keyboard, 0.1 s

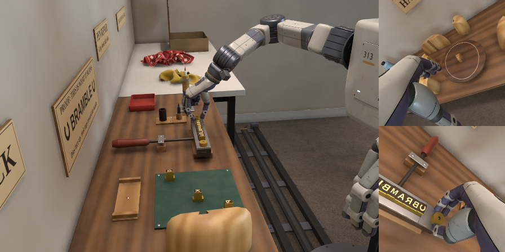R 12 468 1107, 0 100 1, -100 0 -5, 20, tips 15 29 125, 24 63 126, 6 64 125, -10 40 66, -22 39 59. L 242 268 339, 0 100 0, 96 0 29, 96, tips 15 12 123, 21 -106 124, 4 -106 125, -13 -107 122, -28 -104 102. Base. Camera 539, -1 42 91, 100 3 0

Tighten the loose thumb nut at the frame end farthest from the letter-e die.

R> x3 thumb 0 -2 0 index -1 -1 0 middle 0 -2 0
